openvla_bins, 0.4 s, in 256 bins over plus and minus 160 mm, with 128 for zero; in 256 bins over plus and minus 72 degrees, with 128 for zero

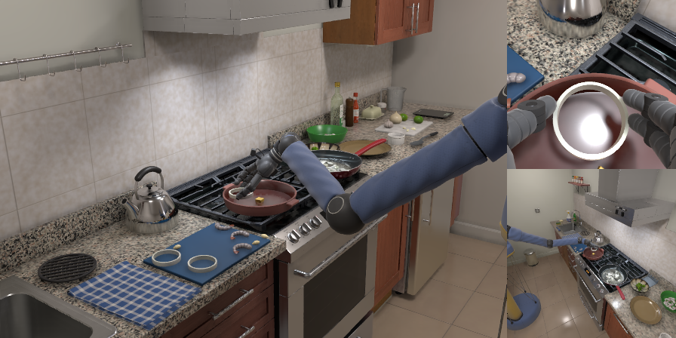R -47 75 2136, -70 65 29, 1 -40 92, 81, tips 0 -53 177, 15 46 178, -15 55 178. Base. Camera 1780, -3 -95 -32

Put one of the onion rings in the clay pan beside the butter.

128 141 132 128 128 128 108 128 130 128 128 127 128 128 126 128 128 128 128
